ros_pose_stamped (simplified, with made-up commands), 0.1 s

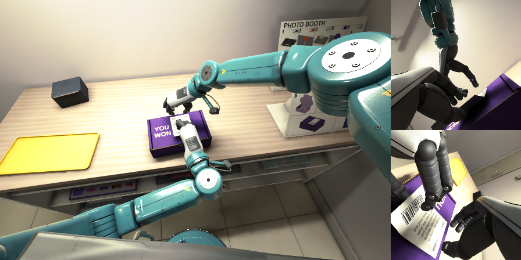R 566 102 101, 29 10 -95, -16 99 5, 31, tips 16 24 124, 21 69 126, 4 69 125. L 477 74 97, 64 39 -66, -58 -31 -75, 16, tips 15 -31 125, 21 -62 125, 4 -62 125. Base. Head 5 54. Camera 152 6 563, 58 5 -81, 8 -100 0
right_pose: {position: {x: 0.5655, y: 0.1024, z: 0.1013}, orientation: {x: -0.074, y: 0.985, z: 0.037, w: 0.151}}
right_gripper: {position: 0.0308}
right_thumb: {thumb_x: 0.0156, thumb_y: 0.0236, thumb_z: 0.1243}
right_index: {index_x: 0.0213, index_y: 0.0695, index_z: 0.1256}
right_middle: {middle_x: 0.0043, middle_y: 0.0695, middle_z: 0.1255}
left_pose: {position: {x: 0.4766, y: 0.0740, z: 0.0965}, orientation: {x: -0.784, y: 0.463, z: -0.196, w: 0.364}}
left_gripper: {position: 0.0158}
left_thumb: {thumb_x: 0.0150, thumb_y: -0.0314, thumb_z: 0.1250}
left_index: {index_x: 0.0210, index_y: -0.0620, index_z: 0.1252}
left_middle: {middle_x: 0.0041, middle_y: -0.0624, middle_z: 0.1253}
base: {forward: 0.0000, left: 0.0000, turn_left: 0.000}
head: {pan: 0.079, tilt: 0.948}

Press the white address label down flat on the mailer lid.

right_pose: {position: {x: 0.5593, y: 0.0998, z: 0.0841}, orientation: {x: -0.073, y: 0.987, z: 0.034, w: 0.138}}
right_gripper: {position: 0.0310}
right_thumb: {thumb_x: 0.0155, thumb_y: 0.0235, thumb_z: 0.1242}
right_index: {index_x: 0.0210, index_y: 0.0695, index_z: 0.1252}
right_middle: {middle_x: 0.0043, middle_y: 0.0697, middle_z: 0.1255}
left_pose: {position: {x: 0.4768, y: 0.0740, z: 0.0966}, orientation: {x: -0.784, y: 0.463, z: -0.196, w: 0.365}}
left_gripper: {position: 0.0156}
left_thumb: {thumb_x: 0.0149, thumb_y: -0.0312, thumb_z: 0.1241}
left_index: {index_x: 0.0209, index_y: -0.0617, index_z: 0.1254}
left_middle: {middle_x: 0.0041, middle_y: -0.0617, middle_z: 0.1253}
base: {forward: 0.0000, left: 0.0001, turn_left: 0.000}
head: {pan: 0.078, tilt: 0.949}
